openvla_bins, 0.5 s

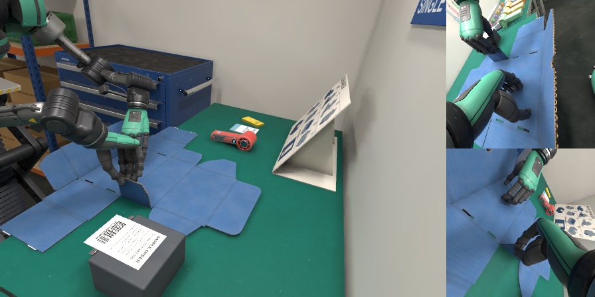R -235 70 619, 15 91 38, 33 -41 85, 0, tips 15 33 123, 20 46 124, 7 45 124, -12 46 122, -28 49 110. L -288 15 805, -14 87 48, -14 -50 86, 54, tips 15 -12 124, 21 -82 125, 4 -81 126, -13 -82 122, -27 -84 110. Base. Camera 1244, 9 -87 -48

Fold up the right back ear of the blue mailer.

103 123 137 114 127 124 0 128 128 128 128 128 128 128 128 128 128 128 128 128 128 128 128 128 128 128 128 128 156 128 128 128 128 128 128 129 127 127 128 128 128 128 128 128 128 128 128
